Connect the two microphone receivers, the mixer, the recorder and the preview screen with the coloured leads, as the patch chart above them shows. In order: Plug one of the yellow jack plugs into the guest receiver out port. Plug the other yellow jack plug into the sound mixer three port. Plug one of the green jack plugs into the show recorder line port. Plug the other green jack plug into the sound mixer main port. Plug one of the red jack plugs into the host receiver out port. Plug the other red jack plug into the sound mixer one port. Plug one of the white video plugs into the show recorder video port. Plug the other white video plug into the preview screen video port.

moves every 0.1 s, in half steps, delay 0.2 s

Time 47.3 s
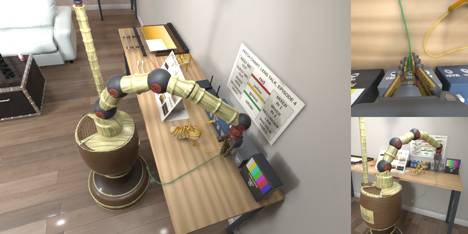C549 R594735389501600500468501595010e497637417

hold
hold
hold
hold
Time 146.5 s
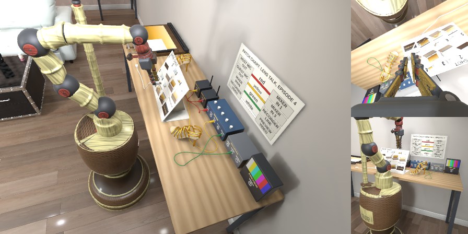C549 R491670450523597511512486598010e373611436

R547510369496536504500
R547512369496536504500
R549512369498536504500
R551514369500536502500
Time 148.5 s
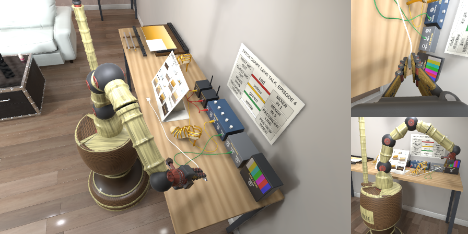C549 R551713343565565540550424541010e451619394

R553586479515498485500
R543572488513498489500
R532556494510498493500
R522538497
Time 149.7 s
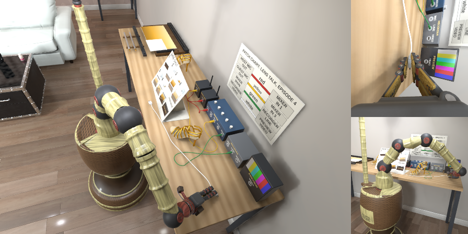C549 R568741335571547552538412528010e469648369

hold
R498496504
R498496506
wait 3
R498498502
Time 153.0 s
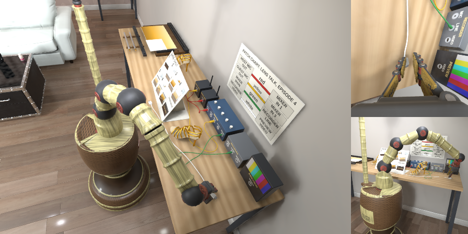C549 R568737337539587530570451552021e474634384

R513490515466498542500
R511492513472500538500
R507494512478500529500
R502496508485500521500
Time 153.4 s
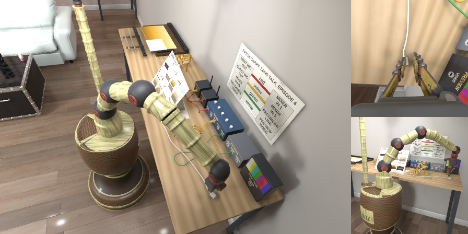C549 R571735339514599510579483559021e481633391

R500496506491500511500
R498496504494500506500
hold
hold
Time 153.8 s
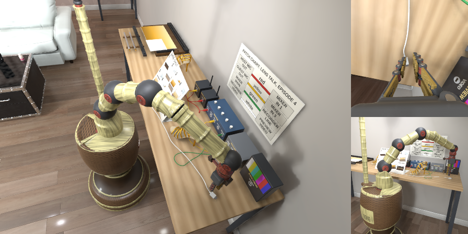C549 R572735340500600500580499560021e487635395

hold
hold
R494506494500494500513
R489514485500488500500
R487524481500486500500
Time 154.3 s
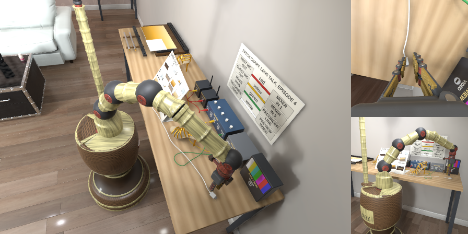C549 R572735340500600500580500560021e488636395

R489526483500486498500
R491526490
R494520498
R498514502500500500500
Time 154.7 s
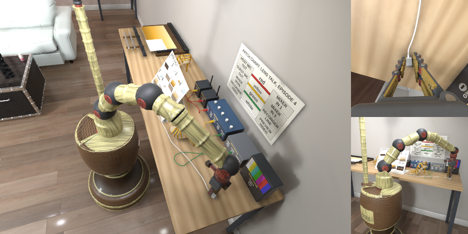C549 R570741336500600500574500568025e488638393

R498508502
hold
hold
R498498502500500500466
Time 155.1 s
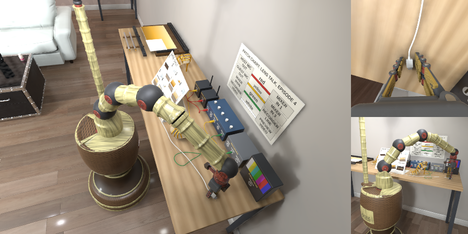C549 R570744336500600501574500568034e489639392

hold
hold
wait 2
R498498502
hold
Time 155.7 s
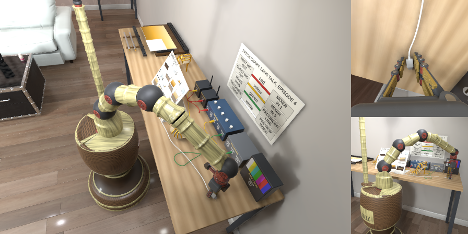C549 R570744336500600500574500568021e489639392

hold
hold
hold
R496496502
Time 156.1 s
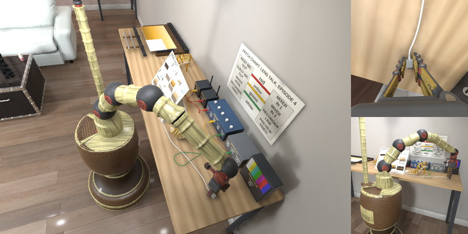C549 R570744336500600500574500568020e489639392

R498494502
R498488504498496498500
R500482506498494496500
R501474512496490492500
R503468516493486490500
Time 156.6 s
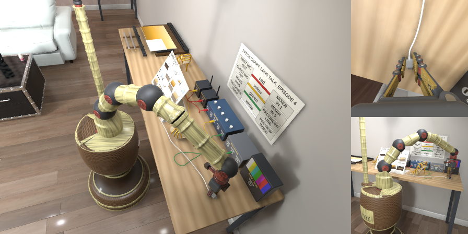C549 R570743337501600500572500569020e488639392

R505460524491478490500
R512456531491472490500
R516462541492464492500
R521468549492456494500
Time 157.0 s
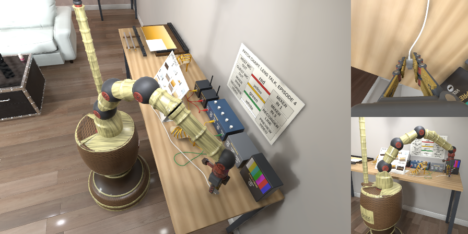C549 R571737340507600496563499578020e484633396

R525478555492452498500
R527486561494450500500
R529494563496448504500
R529498565498448504500
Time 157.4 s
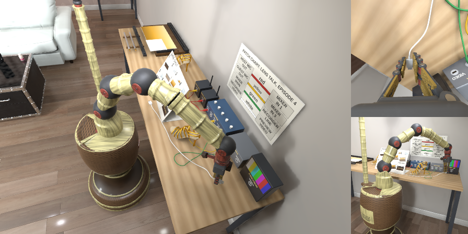C549 R577731352512599493531503595020e483628405

R533500562500450506500
R537500560500452506500
R543502558500456508500
R545508554500462508500
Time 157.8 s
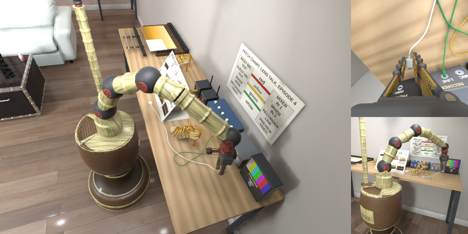C549 R585732364509599495495505600020e488630408

R544508546502472508500
R540508538502480508500
R533504526502486506500
R523504519502490506500
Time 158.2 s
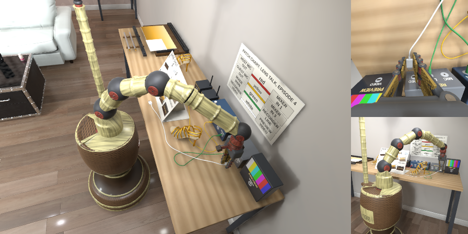C549 R594734373504600498474503597020e495635410

R515498511
R506498508
R502496504
R498496502500498500500
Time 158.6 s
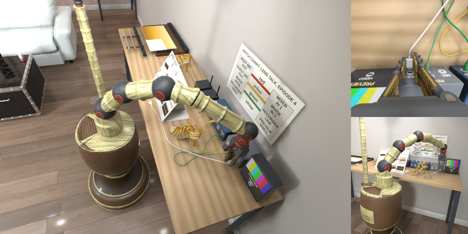C549 R599735376500600499469501595020e502642411

hold
hold
hold
hold
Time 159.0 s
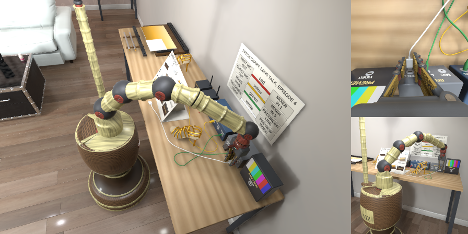C549 R599735376500600499468501595020e502642411

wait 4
R500496502
R502496504
R504498506498500500500
R506498506
R506496504
R504496504
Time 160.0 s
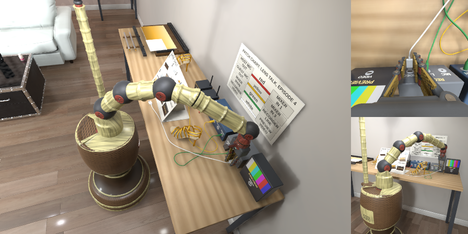C549 R600735377500600499468501595020e503643411

R504496504
R504496504
R504498504
R506496506
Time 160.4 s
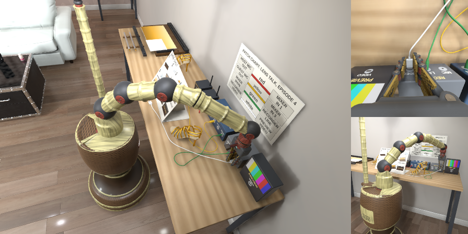C549 R601735377500600498468502595020e504644411

R508496506
R510498507
R512498507
R514498507
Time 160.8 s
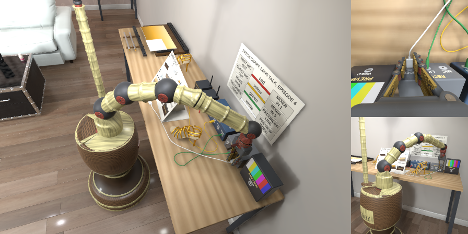C549 R602735377499600498468501595020e505645411

R514498507
R508498506
R506498506
R502498504
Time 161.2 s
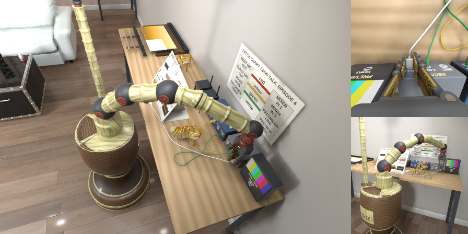C549 R604735378498600498468501595020e507647411

R498498502
R494498502
R494498500
hold
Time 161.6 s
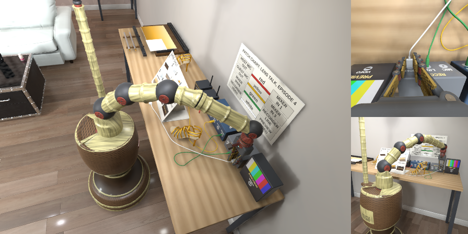C549 R604735378500600498468502595020e506646411

hold
R494498502500500500515
hold
hold
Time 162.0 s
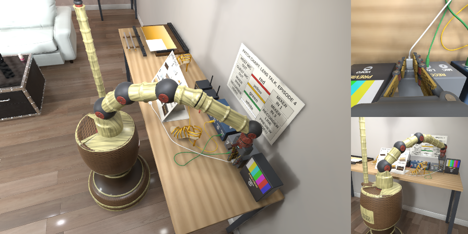C549 R604735378500600498468502595020e505645411

hold
hold
hold
hold
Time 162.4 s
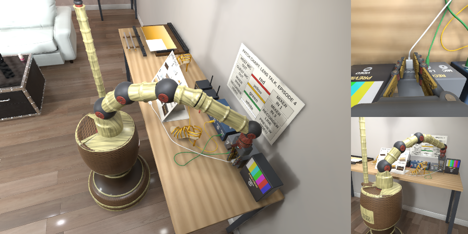C549 R603736378500600498468502595028e505645411

hold
R498494502
R498492502
R496488502500500496500
R494480502498500494500
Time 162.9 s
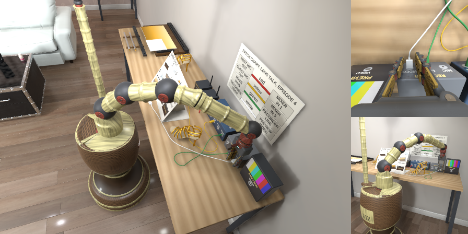C549 R603735378500600498468502595035e505645411

R486468503495500488500
R478458503495498482500
R462448504493496476500
R446440507491494472500
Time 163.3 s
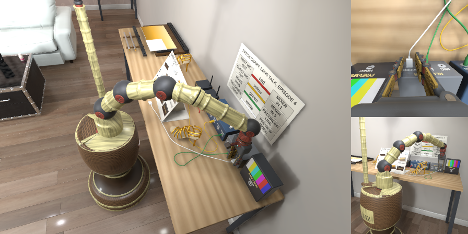C549 R602732378506600496468505594035e498637413

R431436512488492471500e394408532
R417436512486488471500e382410534
R409438513487484473500e376422535
R399442513485480477500e370436539
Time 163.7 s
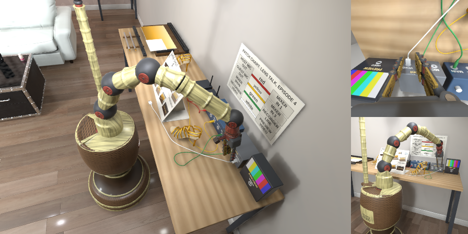C549 R592722379524597491466517592035e481622418

R393442514481478479500
R383444518477476479500
R377446523475476481500
R373454529475474483500
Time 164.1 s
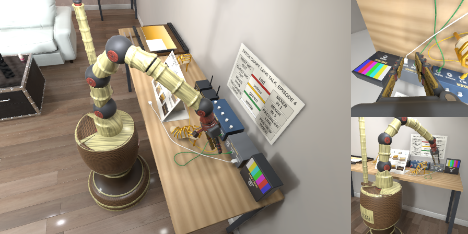C549 R572710382543589484459535584035e452607427

R374462533473474485500
R378476541473474489500
R382484550474474493500
R389492560478472501500
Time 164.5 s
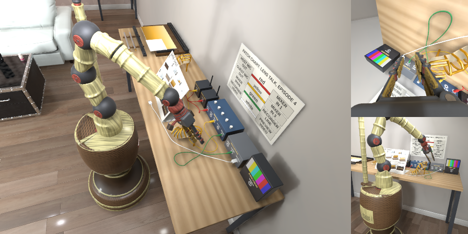C549 R546701388559578478451556567035e418603439

R396496572482472505500
R406496581488470509500
R415496589493470512500
R423494596497468514500
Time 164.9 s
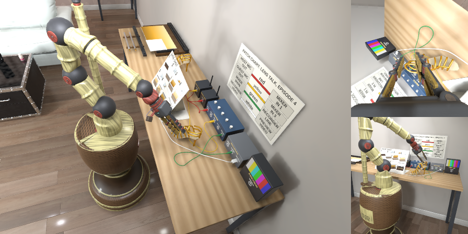C549 R523699401565572477442567545035e389608451

R431496604499466514500
R438498609503464514500e418544460
R444500611505464518500e441534443
R448506613507462522500e470516429
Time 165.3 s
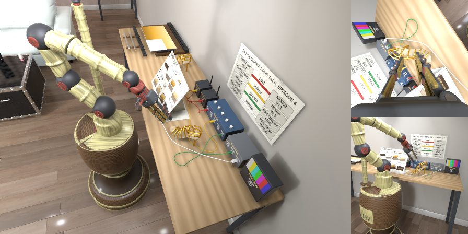C549 R506699421564576487429565528035e365617451

R454512615509460528500e502492422
R458524618510460532500e534478422
R460534618510460534500
R460546616508460534500
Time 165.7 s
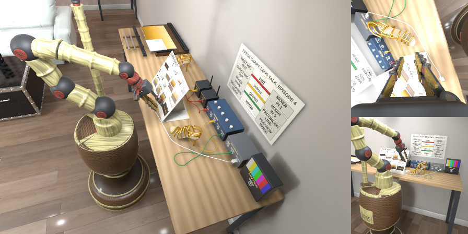C549 R495701444555584505416554509035e356622436

R462550614506460532500
R466554606504462530500
R469556594503466528500
R476556575501470528500
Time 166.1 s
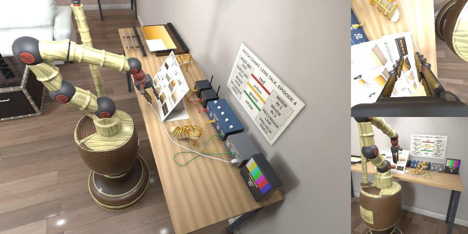C549 R487710467532593519407535486035e371615422

R481554559499474528500
R488550543497480526500
R493544526495486522500
R499534514497492518500
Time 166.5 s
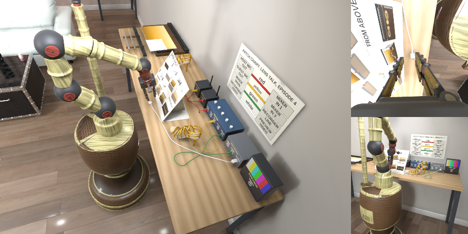C549 R482724485506597523408514464035e399606428

R498524504497496514500
R498516500498498508500
R500508500498498504500
hold
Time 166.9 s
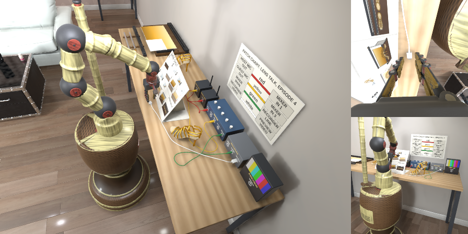C549 R482731488494598520409502459035e410605433

hold
hold
hold
hold
R498498496
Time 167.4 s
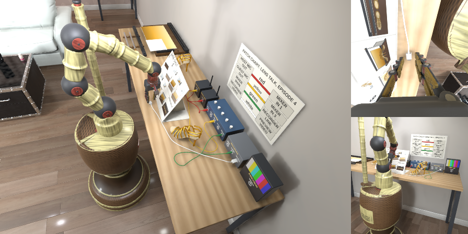C549 R482732488492598519409500458035e412605435

hold
R498498496
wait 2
R500508500496502500496
R500520502492502498500
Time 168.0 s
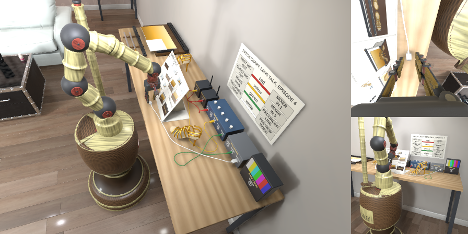C549 R482732487492598519409500458035e412605434

R500532504490502495500
R500536504492502494500
R498534500494502496500
R498528498
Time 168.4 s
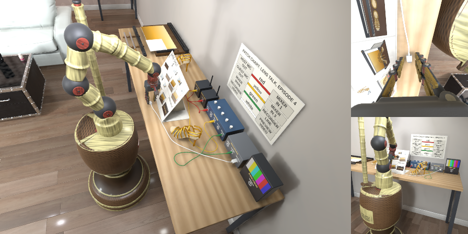C549 R482736488493599514409499460035e416605436

R498520498
R498512498
R498504496
hold
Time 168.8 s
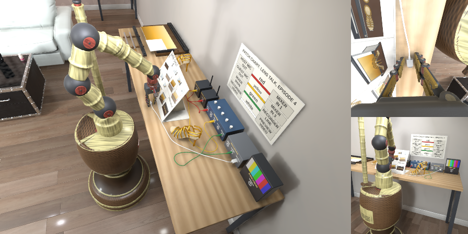C549 R482743489495599511408499460031e420606439

hold
hold
R500498498500500500469
hold
hold
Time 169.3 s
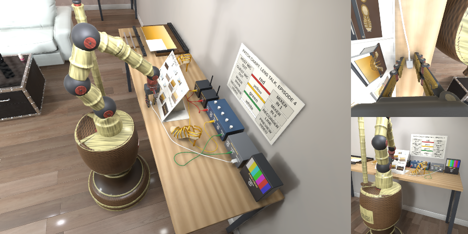C549 R482744489495599511408500460031e421606439

hold
hold
hold
hold
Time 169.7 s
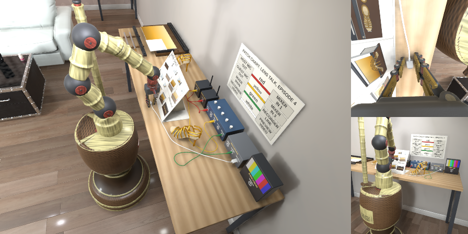C549 R482744489494599511408499460022e421606439

hold
hold
hold
R498496498
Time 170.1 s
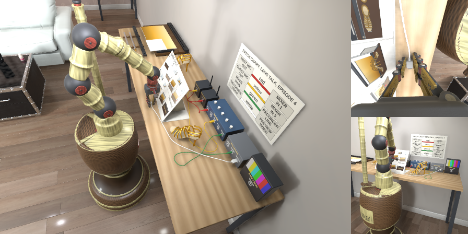C549 R482744489495599511408499460020e421606439

R498494498
R498486496502500498500
R498478494502502494500
R496464492502502492500
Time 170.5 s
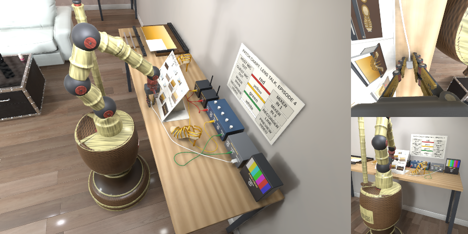C549 R482744489495599511408499460020e421606439

R497448490501504488500
R499430482501506486500
R503418472501508484500
R510408459501512482500
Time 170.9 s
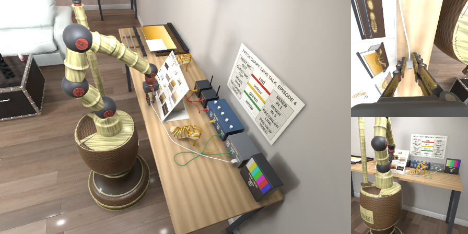C549 R482735487502599513407507463020e408605431

R515406445499518480500
R524408431497524482500
R532414420497528484500
R539422412497530486500
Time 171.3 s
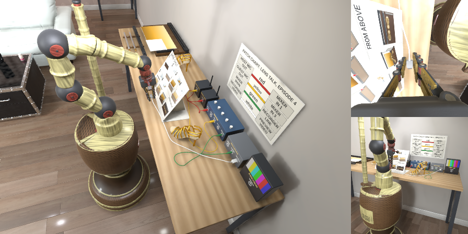C549 R484717478517598513406520472020e388609421

R543428404497532486500
R545436399495532488500
R549442397495534488500
R553448395497534488500
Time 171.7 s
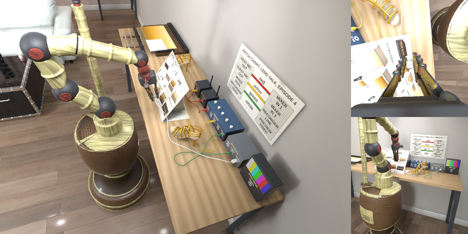C549 R491703462527596509405528490020e377611424

R554454393497534488500
R556460391497536488500
R558466391497536488500
R562472391497534486500
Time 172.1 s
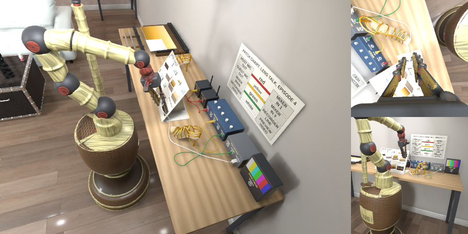C549 R500692441536593501407535512020e374611438

R564476388497534486500
R564484388499534486500
R564490390499532484500
R566494390499532484500
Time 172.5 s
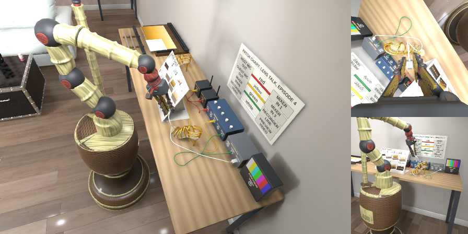C549 R513686419543590492416543533020e384607447

R568498390499532484500
R570504392501530484500
R573508394503530486500
R574512394505530488500
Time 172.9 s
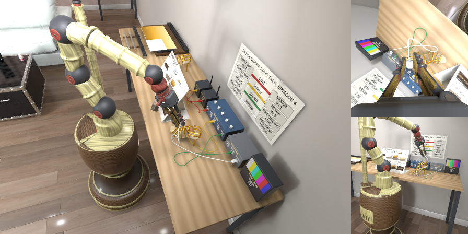C549 R526685397549586483430550551020e399603447

R577518398505528488500
R581526402509526489500
R583530405514524493500
R587536411518522499500
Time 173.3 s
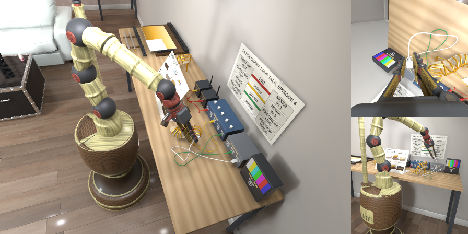C549 R542688376551582476446553566020e419602439

R590544417520522503500
R592552427524520507500
R593556437527516511500
R589558449529512513500
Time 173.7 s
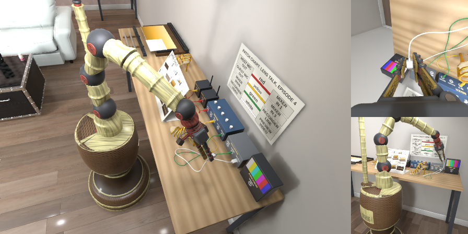C549 R560695357548585479458543580020e443605425

R584560460527510515500
R580560468525510515500
R579562476521508515500
R581566484519508513500
